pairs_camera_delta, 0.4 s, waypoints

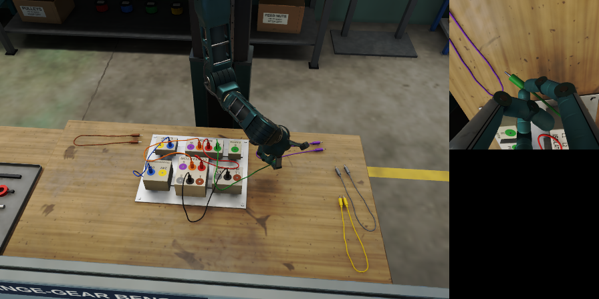R 163 41 1202, 5 59 81, -72 58 -38, 16, tips 0 29 105, 8 5 149, -9 5 149. Base. Camera 1866, 0 -63 -77

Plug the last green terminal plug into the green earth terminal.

position x=+71 y=+46 z=-59 rotation rx=+0.3 ry=-8.5 rz=+4.7 grip=-15 thumb thumb_x=+0 thumb_y=+0 thumb_z=+0 index index_x=-10 index_y=-6 index_z=-6 middle middle_x=+10 middle_y=-6 middle_z=-6 | base forward=+0 left=+0 turn_left=+0.0
